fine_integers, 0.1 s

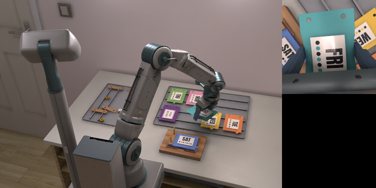R 495 -236 121, 12 26 -96, 86 -51 -3, 87. Base. Camera -898 -452 1285, 75 28 -59, 31 -95 -6
49519,-23554,12118,-25717,-14538,-3478,8689,0,0,0

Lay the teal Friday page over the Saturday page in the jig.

43226,-19959,11868,-23368,-17644,-2709,8669,0,1,1
